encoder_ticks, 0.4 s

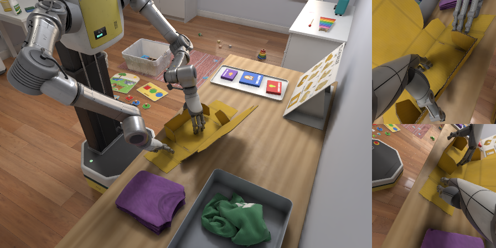R joints 76 65 -112 104 97 -27 -36, 554 -331 783, -3 -27 -96, 18 94 -27, 39, tips 30 104 101, 29 155 105, 4 163 113, -19 156 105. L joints 41 18 -58 95 30 -79 37, 580 -28 787, -19 13 -97, -82 53 23, 104, tips 8 20 127, 25 -123 129, 11 -121 128, -12 -123 126. Torso joints 750. Base. Camera 1022 -848 1633, -36 64 -68, 87 49 0
2907,2788,770,3227,3157,1736,1634,39,30,104,101,29,155,105,4,163,113,-19,156,105,2514,2251,1386,3133,2392,1152,2470,104,8,20,127,25,-123,129,11,-121,128,-12,-123,126,750,0,0,2048

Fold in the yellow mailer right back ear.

2937,2715,750,3193,3160,1694,1630,35,30,104,101,29,155,105,7,157,119,-19,156,105,2482,2288,1393,3176,2384,1111,2529,104,8,20,128,25,-122,128,5,-129,130,-11,-124,126,747,0,0,2048
